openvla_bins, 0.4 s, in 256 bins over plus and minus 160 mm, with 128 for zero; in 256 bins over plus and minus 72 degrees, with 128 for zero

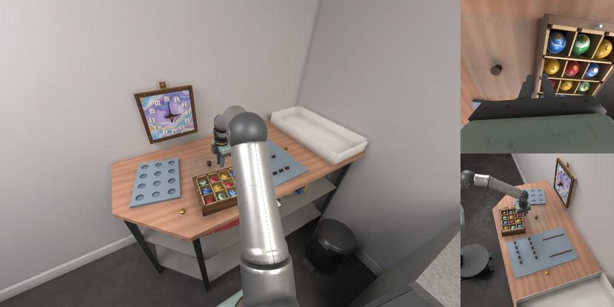R -50 51 903, -7 83 56, 54 50 -67, 19. Camera 704, 0 -78 -62

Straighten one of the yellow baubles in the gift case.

145 148 114 125 140 141 44
